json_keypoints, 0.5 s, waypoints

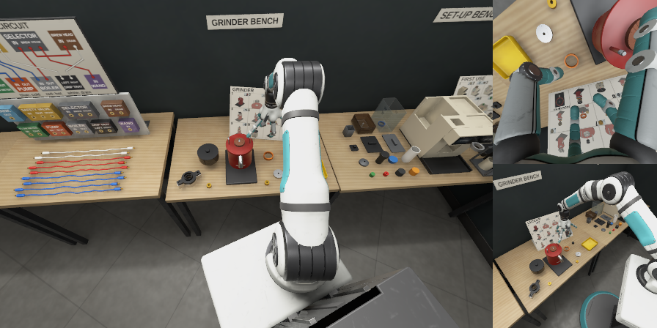R 654 -256 239, 0 0 -100, 98 -19 0, 69, tips 0 -43 147, 113 -37 129, 25 34 146, -25 34 146, -113 -36 129. Base. Camera 9 155 1007, 53 -24 -82, -41 -91 0
{"arm": {"points": [653.8, -256.0, 359.3, 610.1, -248.0, 239.3, 697.3, -264.9, 239.3], "thumb": [0.0, -42.6, 146.5], "index": [112.9, -36.6, 129.1], "middle": [25.0, 34.0, 146.3], "ring": [-25.0, 34.2, 146.3], "little": [-112.8, -36.5, 129.0]}, "base": [0.0, 0.0, 0.000]}

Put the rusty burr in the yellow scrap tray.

{"arm": {"points": [685.2, -120.1, 369.8, 643.0, -105.5, 249.9, 727.3, -134.3, 249.8], "thumb": [0.0, -42.7, 146.5], "index": [113.0, -36.7, 129.3], "middle": [25.3, 34.5, 146.1], "ring": [-25.0, 34.3, 146.2], "little": [-112.0, -36.6, 129.7]}, "base": [0.1, 0.1, 0.000]}
